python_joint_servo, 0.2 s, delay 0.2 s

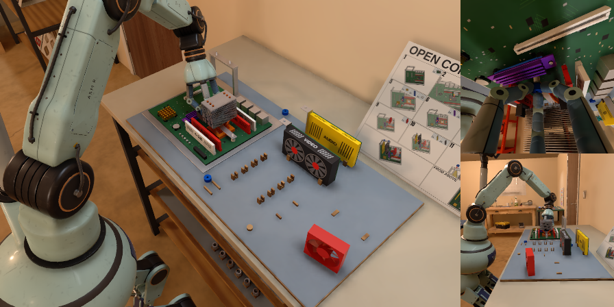R joints -27 29 93 -26 73 94, 416 122 56, -16 -47 -87, 62 -73 29, 10, tips 0 -15 146, 13 7 146, -7 6 144. Torso joints 208. Base. Camera -37 -581 726, 42 56 -71, 78 -63 -4
arm.servo_j([-0.471, 0.508, 1.621, -0.455, 1.280, 1.638])
arm.gripper.move(0.010)
arm.move_thumb(0.000, -0.015, 0.146)
arm.move_index(0.013, 0.007, 0.146)
arm.move_middle(-0.007, 0.006, 0.144)
torso.move(0.208)
base.move(0.000, 0.000, 0.000)

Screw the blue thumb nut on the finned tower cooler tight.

arm.servo_j([-0.467, 0.510, 1.621, -0.452, 1.274, 1.922])
arm.gripper.move(0.000)
arm.move_thumb(0.001, 0.005, 0.134)
arm.move_index(-0.011, -0.010, 0.128)
arm.move_middle(0.007, -0.006, 0.133)
